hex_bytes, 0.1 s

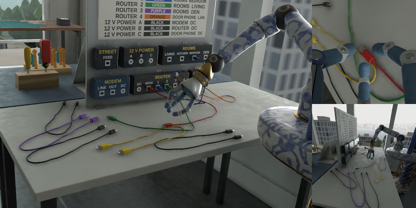R 92 453 1295, -64 69 -33, 61 72 34, 30, tips 0 -23 146, 20 11 147, -20 12 147. Base. Camera 1315, 2 32 95, 100 -7 0

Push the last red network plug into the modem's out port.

7ED8227FC800800800CB0800800800800800800800800800800800800
